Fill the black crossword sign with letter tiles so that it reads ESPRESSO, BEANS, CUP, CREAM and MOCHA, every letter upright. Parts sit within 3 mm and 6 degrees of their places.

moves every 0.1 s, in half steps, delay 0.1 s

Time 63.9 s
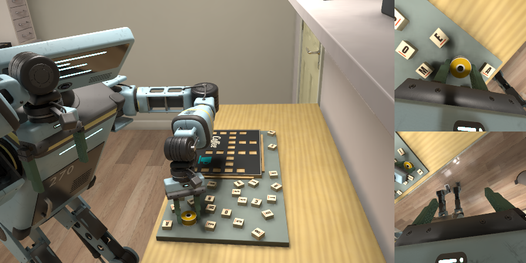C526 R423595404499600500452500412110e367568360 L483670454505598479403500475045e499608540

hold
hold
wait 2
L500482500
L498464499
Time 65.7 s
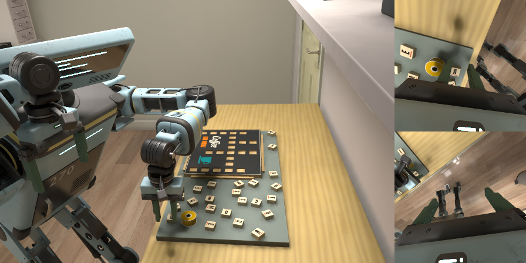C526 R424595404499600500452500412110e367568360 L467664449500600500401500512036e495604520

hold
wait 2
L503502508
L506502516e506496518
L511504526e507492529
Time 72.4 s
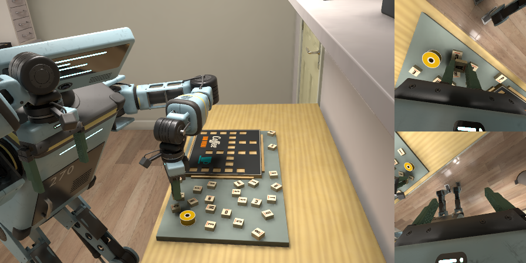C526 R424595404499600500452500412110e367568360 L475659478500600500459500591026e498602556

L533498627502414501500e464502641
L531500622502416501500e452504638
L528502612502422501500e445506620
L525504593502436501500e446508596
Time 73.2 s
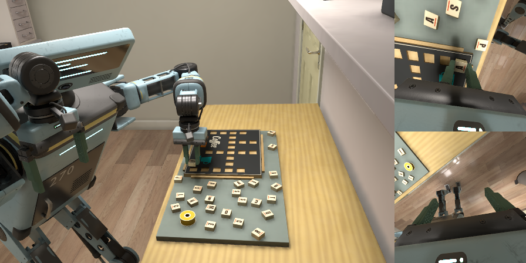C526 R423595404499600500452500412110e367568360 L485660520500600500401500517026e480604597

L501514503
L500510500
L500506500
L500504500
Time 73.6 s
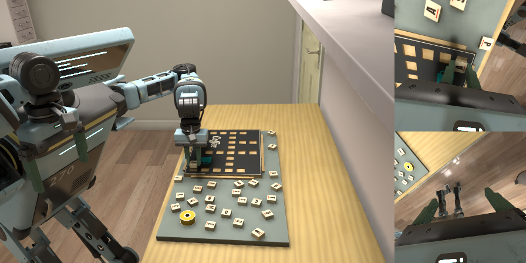C526 R424595404499600500452500412110e367568360 L486663521500600500401500514026e480605597

hold
hold
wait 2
L496504498501500498500
L494506498502500496500
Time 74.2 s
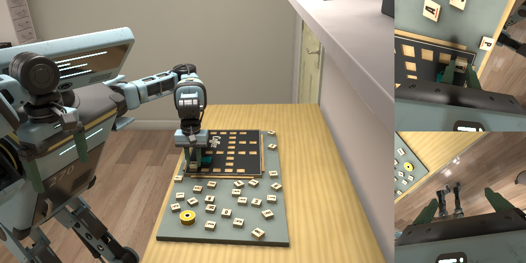C526 R424595404499600500452500412110e367568360 L486663521500600500401500515026e480605597

L496510498
L498510499
L500510500
L500510500
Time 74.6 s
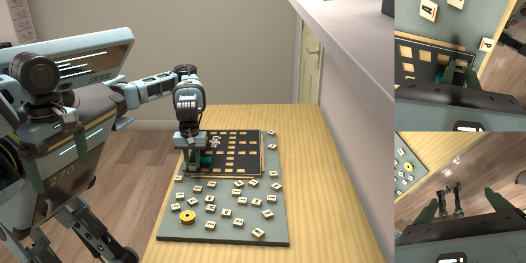C526 R424595404499600500452500412110e367568360 L485665520502600501401501515026e480606597

L500510500
L500508500500500500510
L500504500500500500507
hold
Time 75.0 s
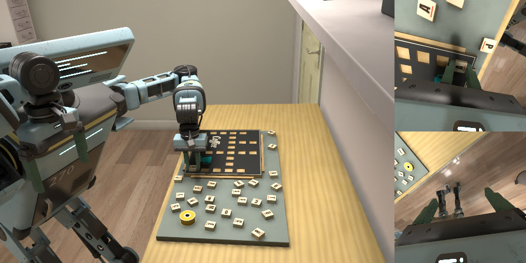C526 R424595404499600500452500412110e367568360 L485667520502600501401502515031e480607597

hold
hold
hold
L500488500
L498476499
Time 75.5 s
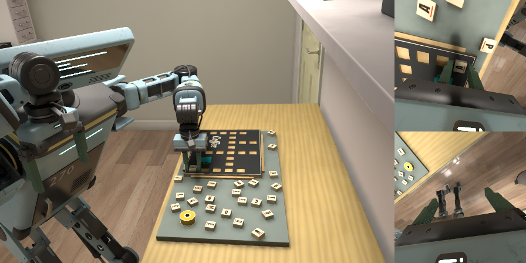C526 R424595404499600500452500412110e367568360 L485666520502600501401501515033e480606597

L492472492
L485476485500500500503
L469482471501498503500
L456486460
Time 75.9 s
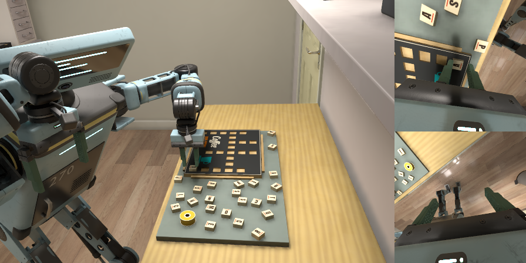C526 R423595404499600500452500412110e367568360 L481661517501600501401501514036e483605593

L454496459499498502500e530490454
L460506466e525490456
L472514475e520500469
L485514485499500502500
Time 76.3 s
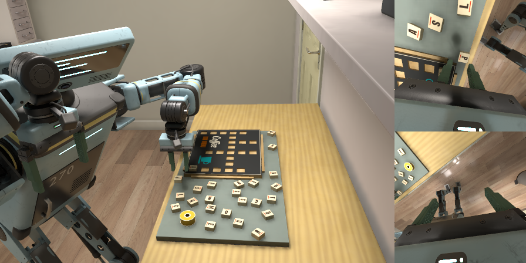C526 R423595404499600500452500412110e367568360 L473662509501600501401501513036e489603584

L492510492
L499506497
L500506500
hold
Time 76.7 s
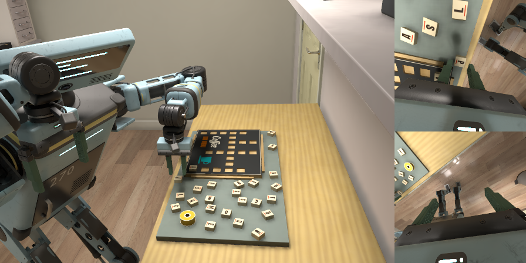C526 R424595404499600500452500412110e367568360 L472664508500600500401500513036e489604583

hold
hold
L500512500
L500524500
L501526498
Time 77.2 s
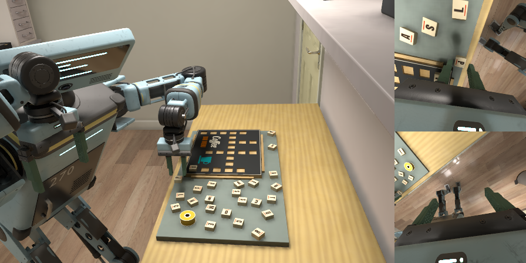C526 R423595404499600500452500412110e367568360 L472665508500600500401500513036e489605583

L501518498
L500510500
hold
hold
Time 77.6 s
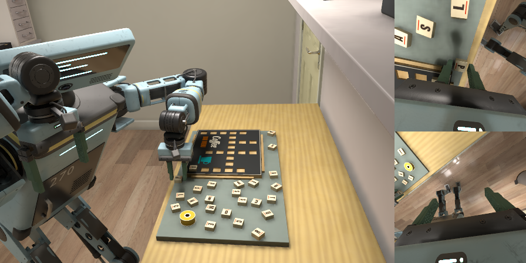C526 R424595404499600500452500412110e367568360 L472669508500600500401500513036e490607583

L500500500500498500464
hold
hold
hold
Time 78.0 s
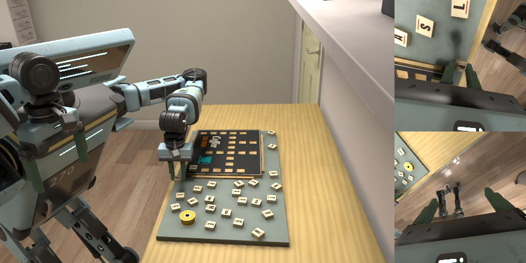C526 R424595404499600500452500412110e367568360 L472669508500600500401500512026e489607583

hold
hold
L500488500
L502474501
L508468508500490500500
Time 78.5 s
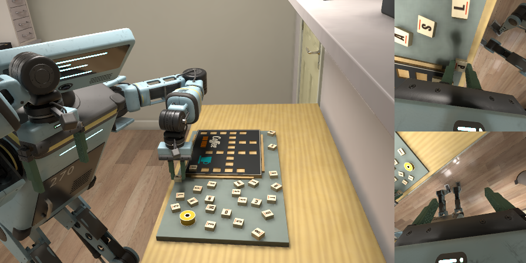C526 R424595404499600500452500412110e367568360 L473666508500600500401500512026e489606583

L516468518500474500500
L529472534500450500500
L542476549499428502500e460490557
L555482560501408503500
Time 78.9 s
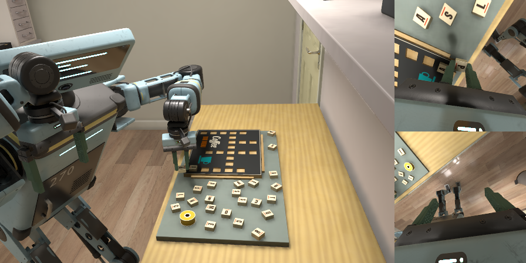C526 R424595404499600500452500412110e367568360 L477661513500600500401500485026e486604588

L562486568502396501500
L563492571502394501500
L565496571500392500500
L563500571500392500500
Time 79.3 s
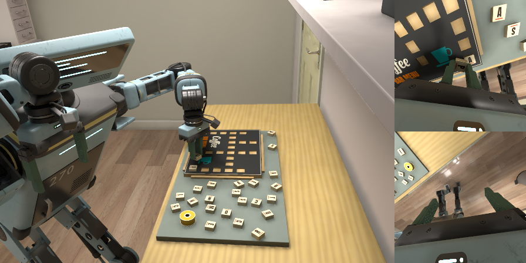C526 R424595404499600500452500412110e367568360 L490658529499600500440499420026e475605602

L563500571502392501500
L563500571502392501500
L565500571500390500500
L565500571500390500500
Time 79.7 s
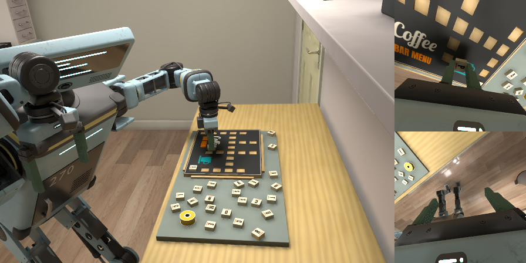C526 R424595404499600500452500412110e367568360 L504658544500600500518500402026e466606610

L563500571500392500500
L561500567500398500500
L556500563500404500500
L545502552500422500500
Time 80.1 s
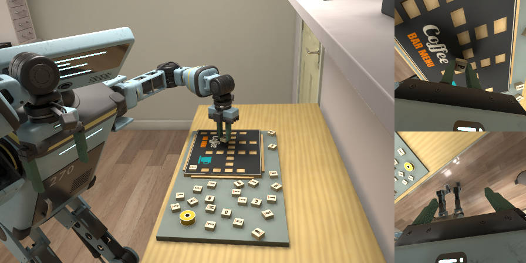C526 R424595404499600500452500412110e367568360 L518658561500600500587500452026e462607614

L536506539502438501500
L526510526502458501500
L515514515500476500500
L506514507500488500500
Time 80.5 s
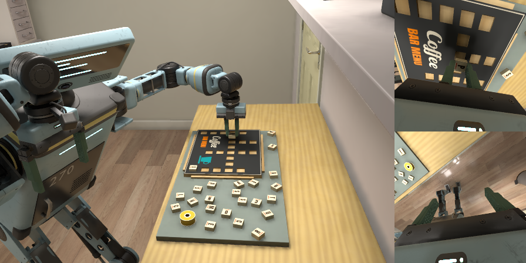C526 R424595404499600500452500412110e367568360 L523659567499600500598501482026e462607613

L501514503
L500510500
L500506500
L500504500
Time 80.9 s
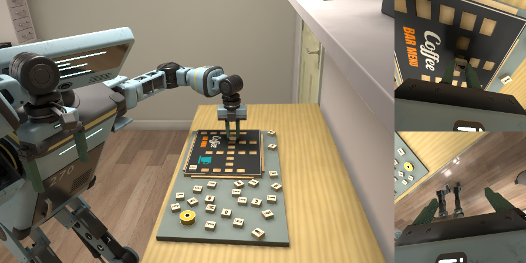C526 R424595404499600500452500412110e367568360 L524662568499600500599501486026e462607613

hold
hold
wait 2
L495504502501500498500
L491508505503500497500
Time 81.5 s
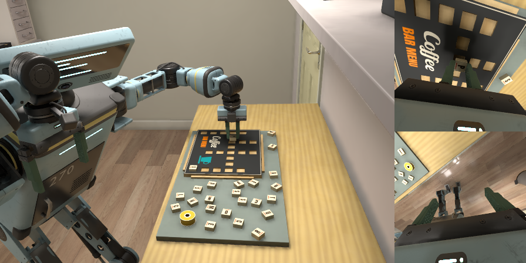C526 R424595404499600500452500412110e367568360 L524662568499600500599501485026e462607613

L493512506
L497514501
L500512500
L501510498
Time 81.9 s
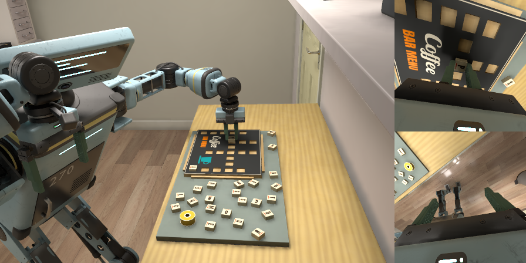C526 R424595404499600500452500412110e367568360 L523665569501600502599500486026e461607614

L501508498
L500508500500500500510
L500504500500500500507
hold
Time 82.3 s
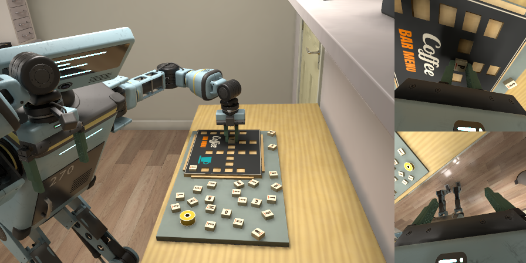C526 R424595404499600500452500412110e367568360 L523667569501600502599500485034e461607614

hold
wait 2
L500488500
L501476498500502500500
L499472487500506500500
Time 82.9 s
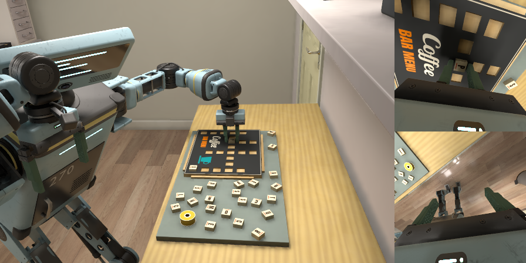C526 R424595404499600500452500412110e367568360 L523666569501600502599500485033e461607614

L499476471500510500503
L499480445500520500500
L500486419499530502500
L499492395499538502500
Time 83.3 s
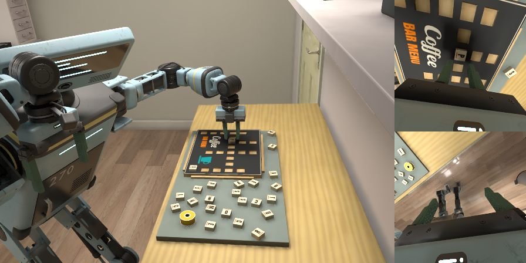C526 R423595404499600500452500412110e367568360 L523660560501600501597500474036e467607610

L497494384500542500500
L498496377500544500500e565502434
L499498380499544502500e564498427
L499498380499544502500e560500421
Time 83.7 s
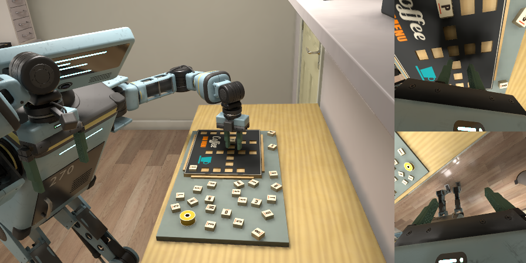C526 R424595404499600500452500412110e367568360 L523659538500600501586500448036e478608600

L499500380498544499500e555500417
L499502384498542499500
L498506393500540500500
L498508412498532499500
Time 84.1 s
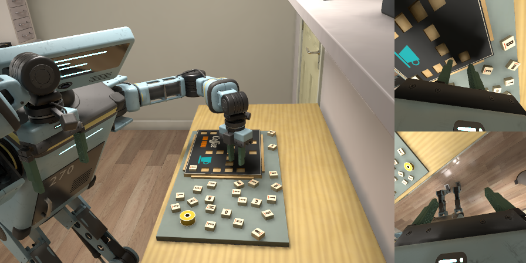C526 R424595404499600500452500412110e367568360 L523659512500600501564501423036e490608581

L499514432498524499500
L500516454498516499500
L499516471500510500500
L501512487
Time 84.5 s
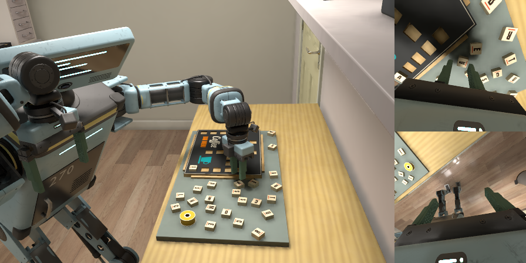C526 R424595404499600500452500412110e367568360 L523662496500600500548500412036e495610568

L501506498
L499504502
hold
hold
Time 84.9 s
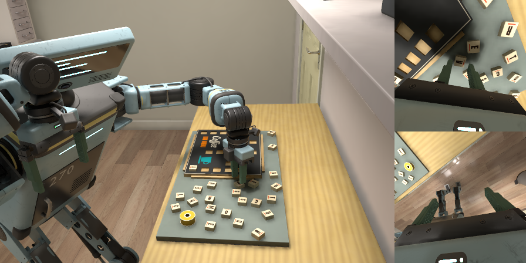C526 R424595404499600500453500412110e367568360 L523664495500600501547501411036e496611566

hold
L500512500500502500500
L501524503
L501524503
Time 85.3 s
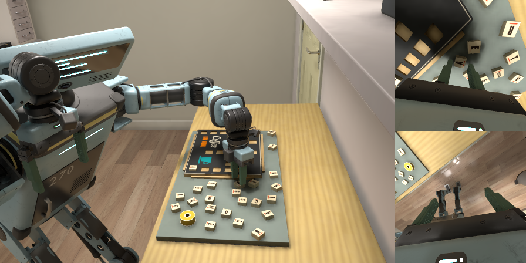C526 R423595404499600500452500412110e367568360 L523665495500600501546501411036e496611567

L500516500
L498510499
L500506500
Le499496502
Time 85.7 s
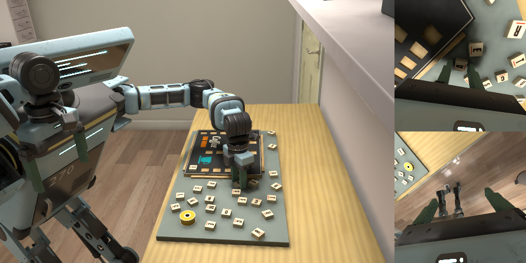C526 R423595404499600500452500412110e367568360 L523669495500600501546501411036e496613567

hold
hold
L498500499500500500464
L500500500
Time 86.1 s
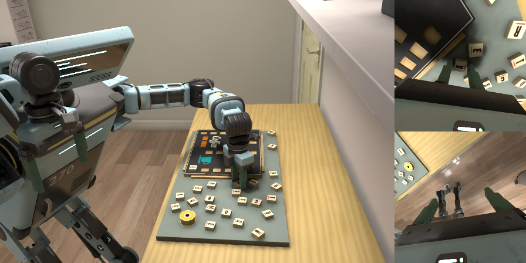C526 R423595404499600500453500412110e367568360 L523669495500600501546500411033e495612567

L500500500
hold
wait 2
L500486500
L501472503500502500500
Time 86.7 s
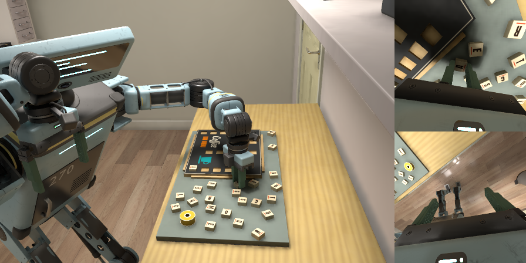C526 R424595404499600500452500412110e367568360 L523669495500600501546501411026e495612567

L498466514500510500500
L497468532500520500500
L497472562500540500500
L494476591500558500500
